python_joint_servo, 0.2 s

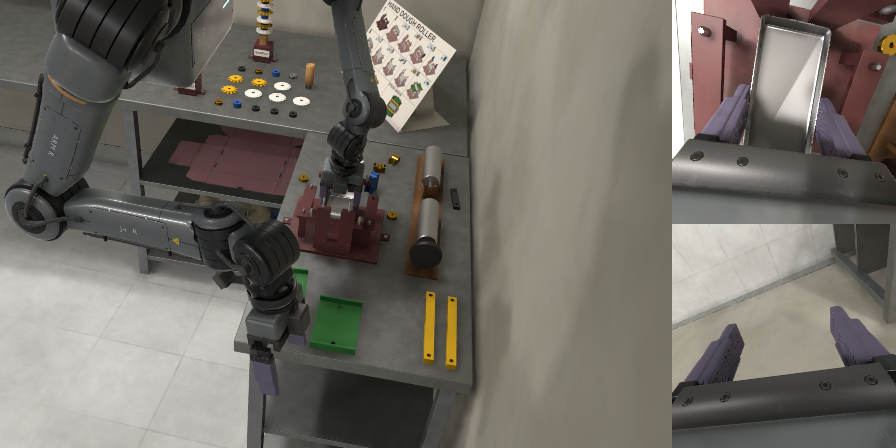R joints -29 -3 9 132 19 -93 -16, 283 -321 283, 17 -4 -98, 21 98 0, 94. L joints 52 48 -113 90 -46 -35 40, 296 351 94, -1 22 -98, 100 0 0, 70. Torso joints 689. Base. Camera 374 -974 1084, -5 78 -62, 98 14 10
right.servo_j([-0.510, -0.061, 0.157, 2.303, 0.334, -1.618, -0.287])
right.gripper.move(0.094)
left.servo_j([0.902, 0.832, -1.976, 1.571, -0.797, -0.602, 0.702])
left.gripper.move(0.070)
torso.move(0.689)
base.move(0.000, 0.000, 0.000)

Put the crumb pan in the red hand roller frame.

right.servo_j([-0.510, -0.062, 0.157, 2.303, 0.334, -1.618, -0.288])
left.servo_j([0.860, 0.787, -1.981, 1.482, -0.738, -0.581, 0.664])
left.gripper.move(0.064)
